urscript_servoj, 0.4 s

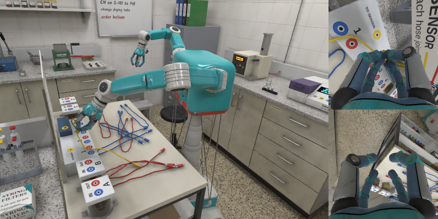R joints 75 119 -63 132 105 -73 -55, 331 -434 245, 29 0 -96, 0 100 0, 34, tips 0 -24 124, 24 0 123, 0 24 123, -24 0 123. L joints 98 59 -104 82 -103 44 95, 666 313 167, 61 3 -79, 59 64 49, 4, tips 0 11 119, 2 0 120, 0 -6 122, -16 0 121. Torso joints 504. Base. Camera 527 1143 649, -24 -87 -44, -97 24 4
servoj([1.3071, 2.0688, -1.0925, 2.3064, 1.8401, -1.2780, -0.9640]) # right
rq_move(187) # right
set_thumb([0.000, -0.024, 0.124]) # right
set_index([0.024, 0.000, 0.123]) # right
set_middle([0.000, 0.024, 0.123]) # right
set_ring([-0.024, 0.000, 0.123]) # right
servoj([1.7030, 1.0226, -1.8222, 1.4231, -1.7903, 0.7736, 1.6532]) # left
rq_move(248) # left
set_thumb([0.000, 0.011, 0.119]) # left
set_index([0.002, 0.000, 0.120]) # left
set_middle([0.000, -0.006, 0.122]) # left
set_ring([-0.016, 0.000, 0.121]) # left
set_torso([0.504])
set_base([0.000, 0.000, 0.0000])

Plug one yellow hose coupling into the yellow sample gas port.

servoj([1.3071, 2.0700, -1.0928, 2.3067, 1.8413, -1.2776, -0.9651]) # right
rq_move(186) # right
set_index([0.024, 0.000, 0.124]) # right
set_ring([-0.024, 0.000, 0.124]) # right
servoj([1.5933, 0.8879, -1.7984, 1.1746, -1.7419, 0.6972, 1.5330]) # left
rq_move(255) # left
set_thumb([0.000, -0.014, 0.097]) # left
set_index([-0.034, 0.000, 0.071]) # left
set_middle([0.000, 0.035, 0.070]) # left
set_ring([0.025, 0.000, 0.078]) # left
set_base([0.000, 0.000, 0.0007])
